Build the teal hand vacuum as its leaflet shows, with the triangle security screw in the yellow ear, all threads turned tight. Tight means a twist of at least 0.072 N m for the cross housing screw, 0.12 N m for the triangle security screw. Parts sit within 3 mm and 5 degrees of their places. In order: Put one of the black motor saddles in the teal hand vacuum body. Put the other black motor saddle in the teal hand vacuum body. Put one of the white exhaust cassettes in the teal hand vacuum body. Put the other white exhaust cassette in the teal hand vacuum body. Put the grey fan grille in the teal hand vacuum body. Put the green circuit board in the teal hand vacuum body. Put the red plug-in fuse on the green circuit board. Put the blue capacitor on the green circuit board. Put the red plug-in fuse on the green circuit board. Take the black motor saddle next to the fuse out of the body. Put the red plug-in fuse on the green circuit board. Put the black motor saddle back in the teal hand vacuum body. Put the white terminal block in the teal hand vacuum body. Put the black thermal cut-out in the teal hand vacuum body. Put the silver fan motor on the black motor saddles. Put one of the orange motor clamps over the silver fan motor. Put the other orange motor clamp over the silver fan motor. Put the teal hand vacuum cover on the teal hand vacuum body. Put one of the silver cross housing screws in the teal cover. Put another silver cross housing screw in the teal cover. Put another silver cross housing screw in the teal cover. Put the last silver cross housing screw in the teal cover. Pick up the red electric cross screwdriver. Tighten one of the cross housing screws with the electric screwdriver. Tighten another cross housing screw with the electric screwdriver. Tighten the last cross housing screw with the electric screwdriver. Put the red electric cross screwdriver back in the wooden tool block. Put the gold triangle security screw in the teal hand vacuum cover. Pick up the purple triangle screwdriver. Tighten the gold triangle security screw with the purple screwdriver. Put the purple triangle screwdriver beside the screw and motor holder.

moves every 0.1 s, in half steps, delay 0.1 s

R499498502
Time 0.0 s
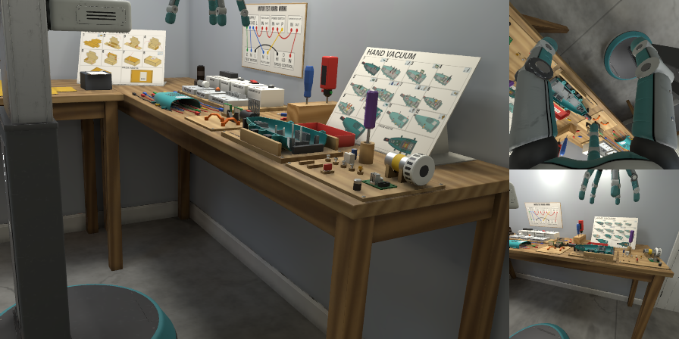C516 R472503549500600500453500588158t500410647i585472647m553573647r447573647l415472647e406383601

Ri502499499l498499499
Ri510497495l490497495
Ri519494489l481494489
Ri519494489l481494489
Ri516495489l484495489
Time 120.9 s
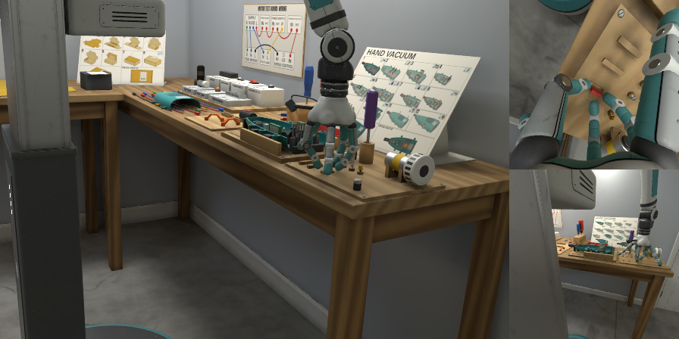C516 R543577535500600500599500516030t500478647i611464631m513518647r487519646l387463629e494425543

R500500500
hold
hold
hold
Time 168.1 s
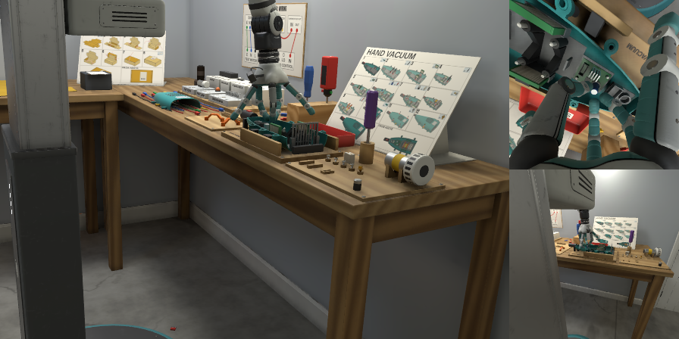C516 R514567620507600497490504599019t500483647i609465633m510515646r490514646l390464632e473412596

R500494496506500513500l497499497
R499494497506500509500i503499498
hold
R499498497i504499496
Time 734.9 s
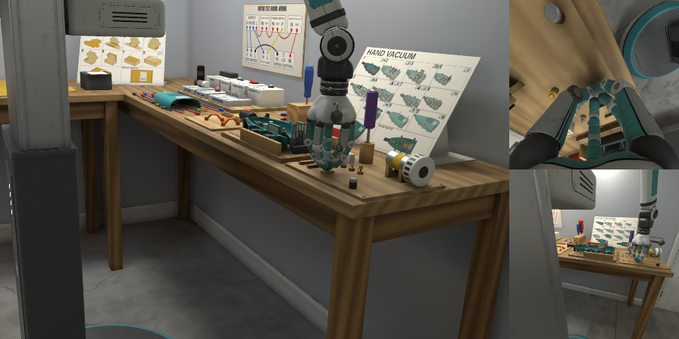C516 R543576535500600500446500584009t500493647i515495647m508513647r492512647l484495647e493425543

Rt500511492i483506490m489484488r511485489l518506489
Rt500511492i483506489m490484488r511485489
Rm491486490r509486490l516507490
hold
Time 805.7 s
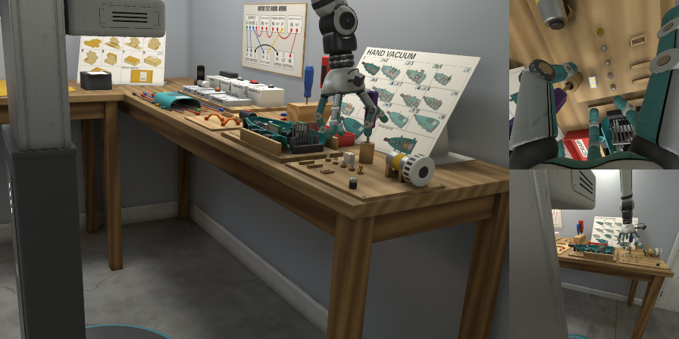C516 R557565560515598487427520565070t500450647i613463629m523532647r477531647l387464629e491419562

Rt500511500m493490500r507490500
Rt500511500m497495500r503495500
Rt500511500m497495500r503496500
Rt500512500
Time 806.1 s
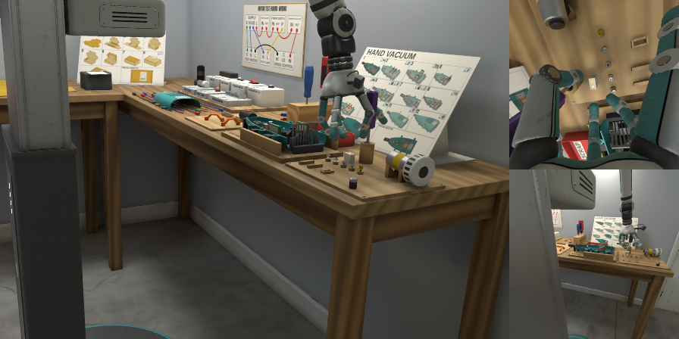C516 R557565560516598487427521565046t500463647i613463629m517522647r484522647l387464629e490419562

R499498502t500502499m498498499r502498499
Rt500507497i497501503m495494497r505494497l502501502
Rt500503500i500501500m499500500r500499500l499500500
Rt500503499m499499499r501498499l500499500
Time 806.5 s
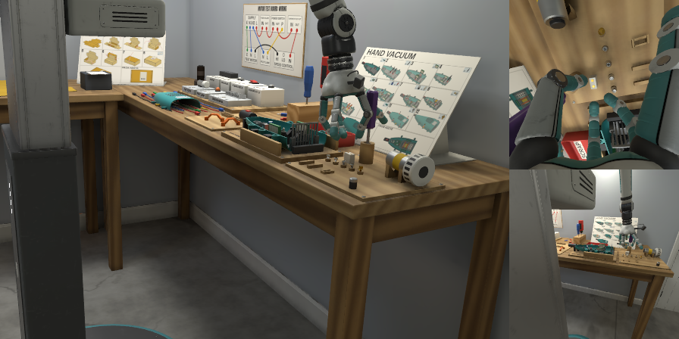C516 R557565560516598487427521565034t500471645i612463630m513518646r487518646l388464630e490419562

Rt500507498i497501503m497495498r503495498l504501503
Rt500500501i501499499m501502501r499502501l501500500
R498508499t500500501m500500501r500501500
R500522496500502500500t500498502m503504502r497504502l498499498
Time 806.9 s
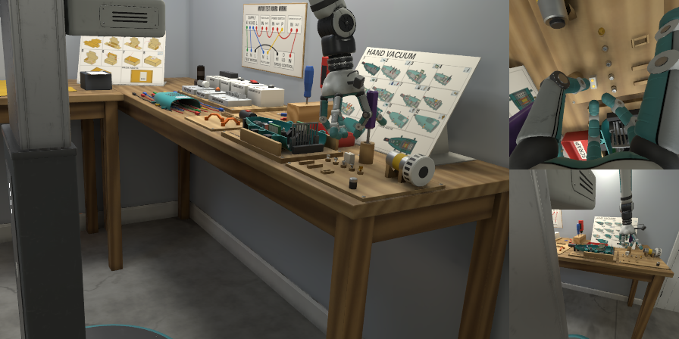C516 R557565560516598487427521565028t500476645i611464630m512517645r488517645l392465634e491419562

R503534495i501500499
R503538495
R499536497
R498528499
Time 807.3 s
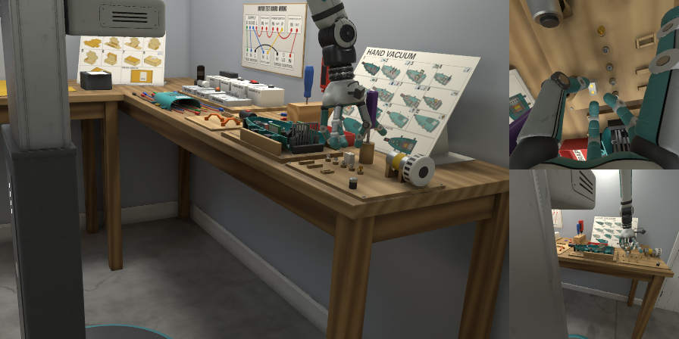C516 R558573559516598487427520566034t500475647i613463629m515520647r486520647l393465634e494425562

R500518500
hold
hold
hold
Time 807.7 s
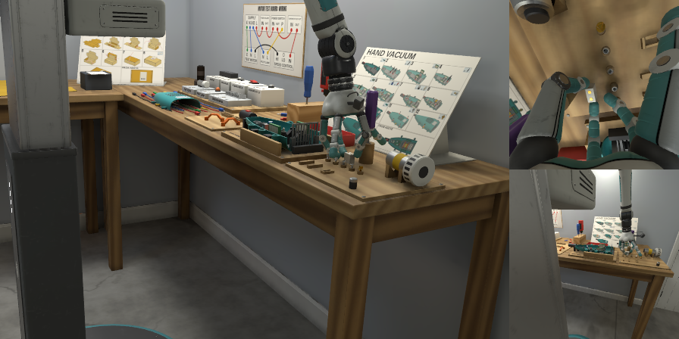C516 R558577559516598487427521566034t500475647i613463629m515520647r486520647l393465634e495428563

Rt500504500m498497500r502497500l494499495
Rt500505500m497496500r503496500
Rt500505500m497495500r503496500
Rt500505500m496495500r503496500
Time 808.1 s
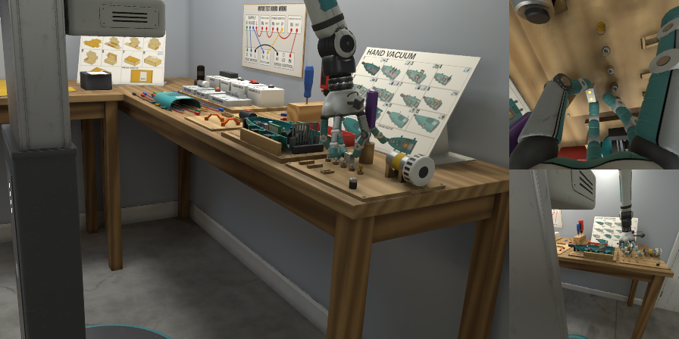C516 R558577559516598487427521566027t500478647i613463629m513517647r487517647l388464630e495427563

Rt500500499m496495500r500499500
Rt500500499m496495499
Rm496495499
Rm497495500
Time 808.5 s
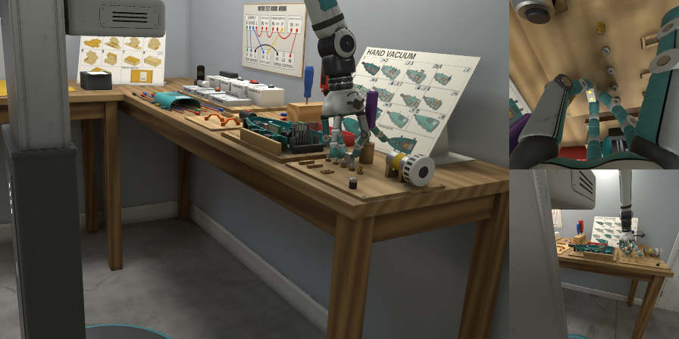C516 R558577559516598487427521566023t500478647i613463629m508512647r487517647l387464629e495427563

Rm497496500
Rm497496500
Rm496495500
Rm496495502
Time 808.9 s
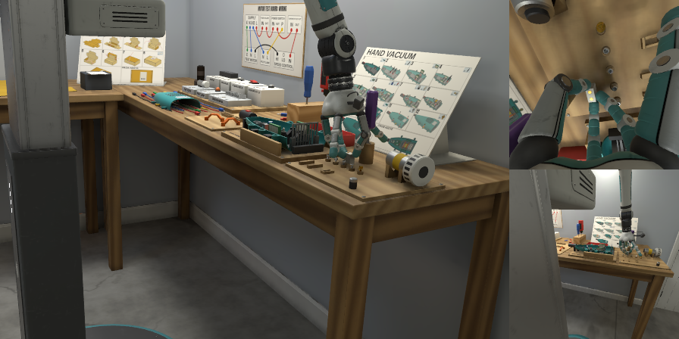C516 R558577559516598487427521566019t500478646i613463629m506508647r487517647l387464629e495427563

Rt500503499m498497499r503497498
Rt500507497i496501504m497495495r506494496l503500502
Rt500511494i494502505m495493491r508491494l506502505
Rt500512494m494493492r507491494l507502506
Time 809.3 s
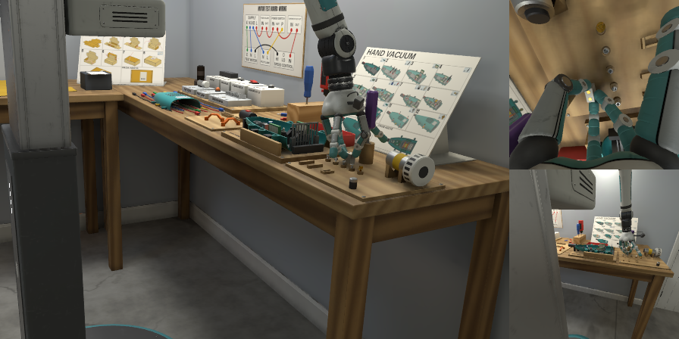C516 R558577559516598487427521566015t500480646i610464631m505505646r489516646l390464632e495427563

R498488499500502500500t500511495i494502505m494495495r506490495l506502505
R497470501500504500500i494502505l506502505
R495450504500508500500i494502505l506502505
R489436510502516501500i494502504r506489494l506502504
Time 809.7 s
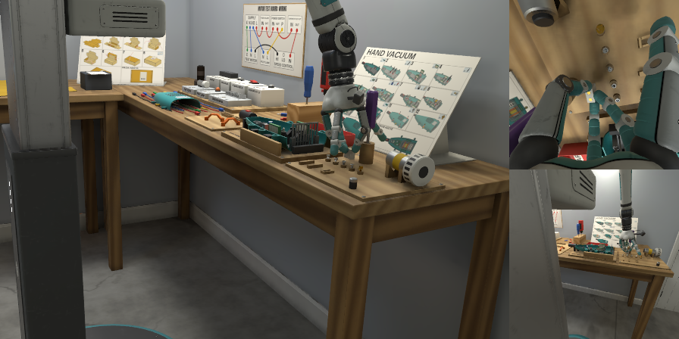C516 R558571560516598487430521568015t500481646i603467637m504505646r489517647l397467637e493423563

R480428525503526502500t500509495i494502504l506502504
R467426546503534502500i494502504l503501502
R456436567505540503500t500510495i493502504m493495495r506488494l505501503
R445450581505546503500t500512494m492494495r507487493
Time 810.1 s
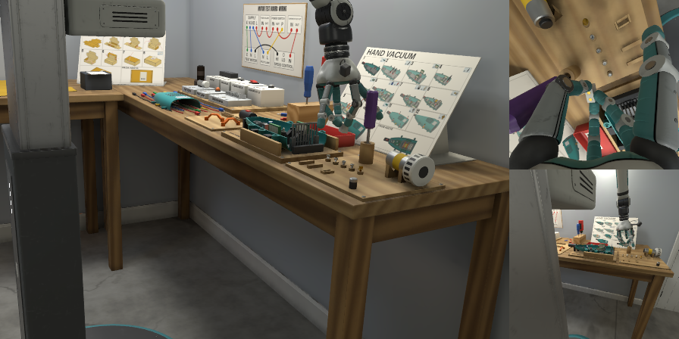C516 R551556569511598486448518584015t500481646i596469642m504505646r488516647l402468641e485412567

R438466589503552502500t500513493m492493494r508486492l503501502
R436480592503554502500t500514492i497501501m492492493r509485491l502501501
R435492594503556502500i497501501m492493493
R433500593502558504500i497501501
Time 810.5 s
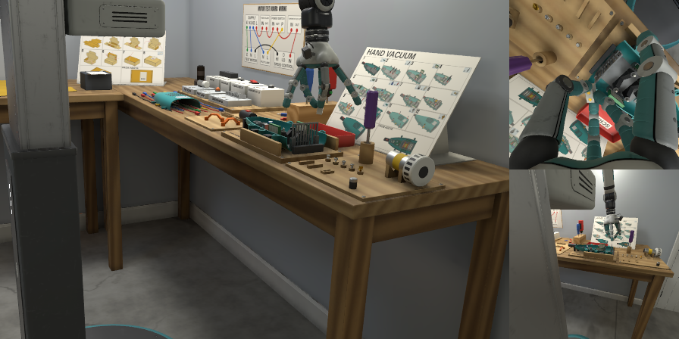C516 R538551590505599485485515598014t500481645i591470644m503504645r488516647l406469643e478407578

R432508592501556503500i498501501l502501501
R433516590501556503500
R433520586499552502500
R437524579499548502500
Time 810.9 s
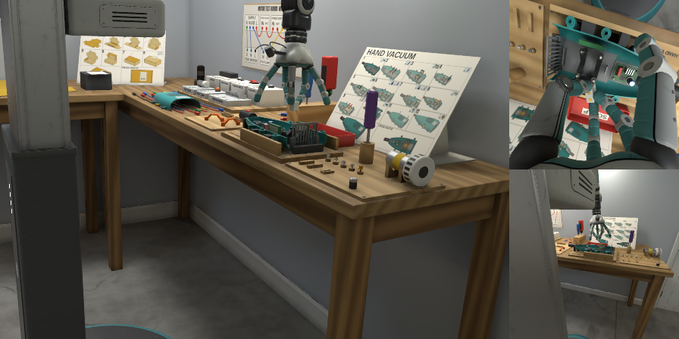C516 R523554610497599484526516595014t500481645i589471645m503504645r488516647l407470644e474409589

R444528569499540502500
R450528558499534502500m492494494l502500501
R456528545499526502500
R462526535500520500500
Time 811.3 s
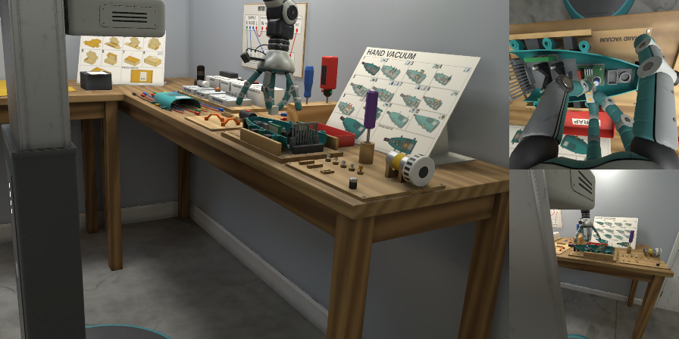C516 R511560623492598483550518585014t500481645i589471645m503504645r488516647l408470644e472413599

R470524526500516500500
R477520519500510500500t499512493m493496495r509485491
R485512509502506501500t500509495i499500500m495498497r508487493
hold
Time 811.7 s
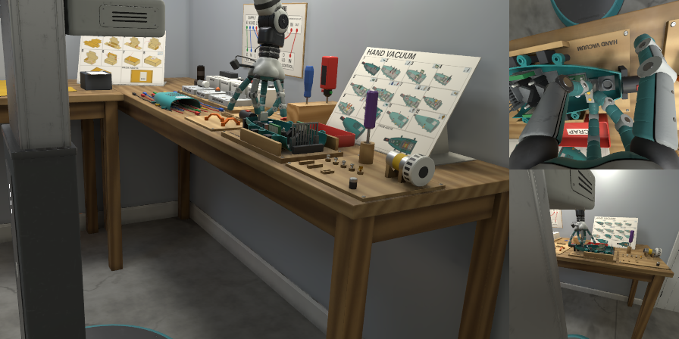C516 R506565628490598484557519580014t500481645i589471645m503505645r488516647l409470645e472416603

R498500496
hold
R499498497
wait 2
R500498496
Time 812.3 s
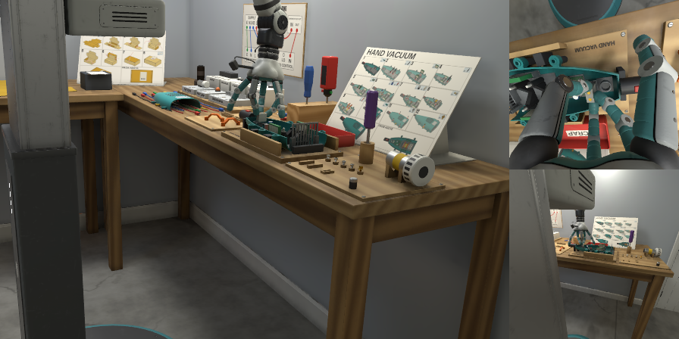C516 R506565628490598484557518580015t500481645i588471645m504505645r487516647l409470645e472416603

Ri501500500m495498498r509487492
hold
hold
R498498499495498497500
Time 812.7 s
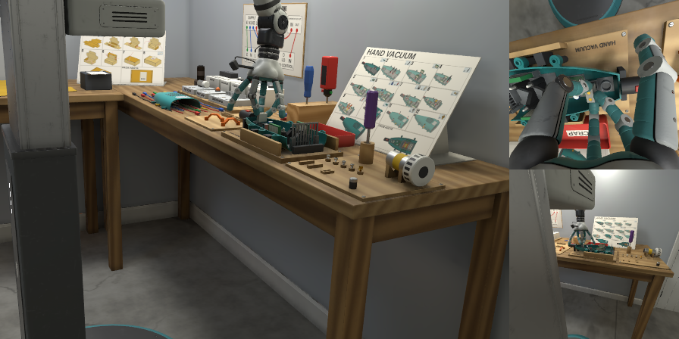C516 R506565628490598484557518580015t500481645i589471645m504505646r488516647l409470645e472416603

R497500501491496495500
R497502501491496492500
R498502499491496492500t499509496m495499497r509486491
R498502499
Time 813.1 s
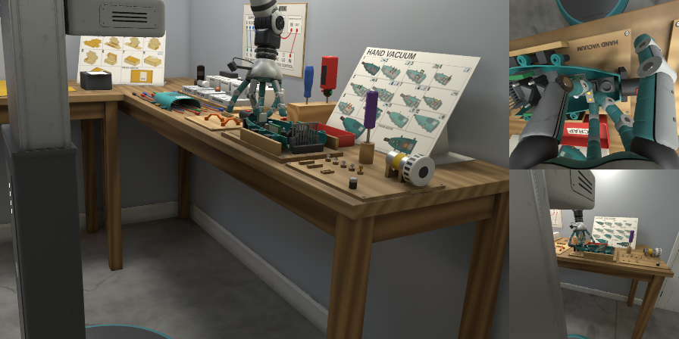C516 R506566628496597477556521580015t500481645i589471645m504505646r488516647l409470645e470417606

R498502499
R499502497
R499502497
R499502497
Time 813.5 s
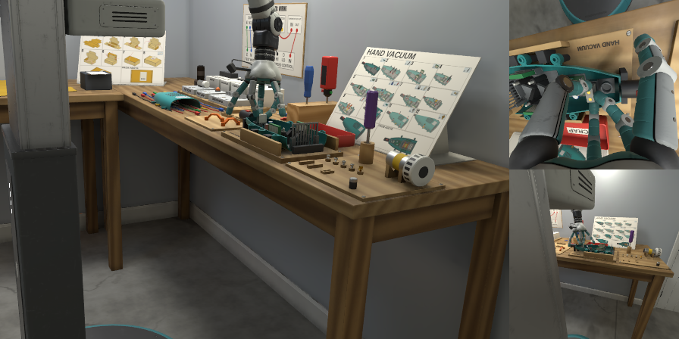C516 R506567628496597477555522580015t500481646i589471645m504505645r488516647l409470645e470418606

R499504497
R499504497
R499504497
Rt499510495m496500499
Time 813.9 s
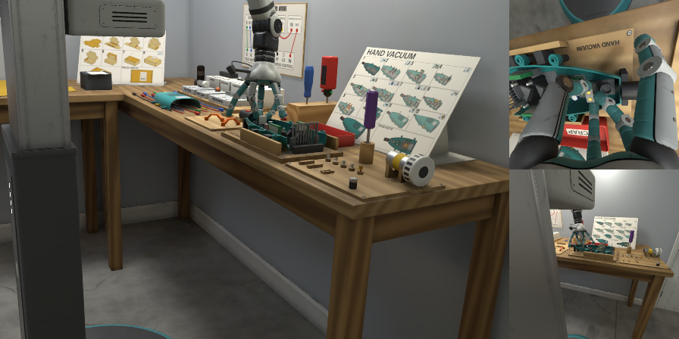C516 R506568628496597477555521580015t500481646i589471645m504505645r488516647l409470645e471419607

R499502497
hold
hold
hold
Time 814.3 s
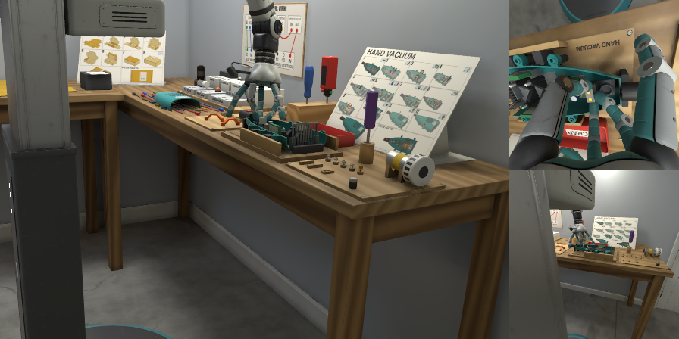C516 R506568628496597477555521580015t500481646i589471645m504506646r488516647l409470645e471419607

R499500497
hold
R501502498
hold
R499500497t499510495r508485491
